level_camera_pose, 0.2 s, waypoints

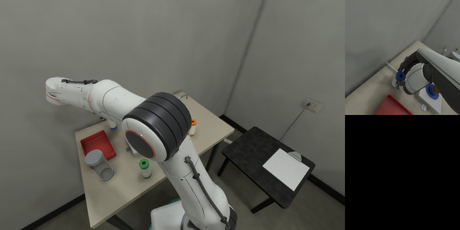R -355 481 539, -20 97 15, 61 0 79, 32, tips 21 39 176, 34 93 178, 9 92 178, -14 60 80, -31 59 73. Camera 609, 0 67 74, 100 0 0
R411620385480597515561500579032t500500500i500500500m500500500r500500500l500500500

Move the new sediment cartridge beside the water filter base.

R413623384481597514562500579018t501517496i498492498m499492497r500502499l501500500
